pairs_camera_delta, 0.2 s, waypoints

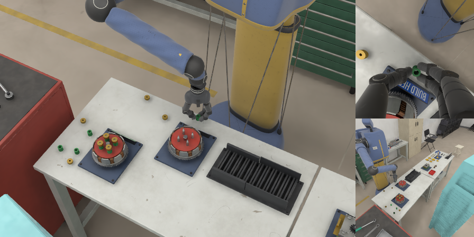R 89 -13 2173, 3 61 79, 100 -6 1, 10, tips 0 -16 176, 15 15 178, -15 16 178. Base. Camera 1749, -3 -62 -79

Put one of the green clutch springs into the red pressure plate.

position x=-4 y=-8 z=-37 grip=-10 thumb thumb_x=+0 thumb_y=+7 thumb_z=-2 index index_x=+0 index_y=-5 index_z=-1 middle middle_x=+0 middle_y=-6 middle_z=-2 | base forward=+0 left=+0 turn_left=+0.0
